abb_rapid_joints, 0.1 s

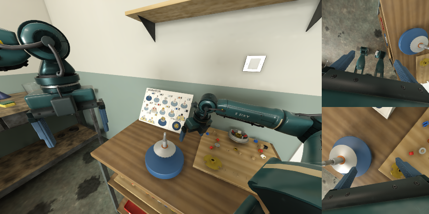R joints 89 87 -84 121 -97 82 43, 402 -393 158, 27 -2 -96, -15 -99 -2, 109. L joints 122 17 -93 87 -60 97 -108, 416 24 332, 0 0 -100, 0 -100 0, 110. Torso joints 316. Base. Head -30 25. Camera 109 -46 517, 79 -45 -42, -50 -87 0
T_ROB_R: MoveAbsJ [89.2,87.2,-83.8,120.7,-97.1,82.2,42.9], vmax, fine, tool0;
T_ROB_R: g_MoveTo 109.3;
T_ROB_L: MoveAbsJ [122.1,16.8,-93.1,87.4,-59.5,97.5,-108.2], vmax, fine, tool0;
T_ROB_L: g_MoveTo 110.0;
Set_torso [316.0];
Set_base [0.0,0.0,0.0];
Set_head [-30.0,24.9];

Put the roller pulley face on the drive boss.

T_ROB_R: MoveAbsJ [87.5,93.0,-83.3,114.7,-94.7,80.6,30.7], vmax, fine, tool0;
Set_base [0.0,-0.2,0.0];
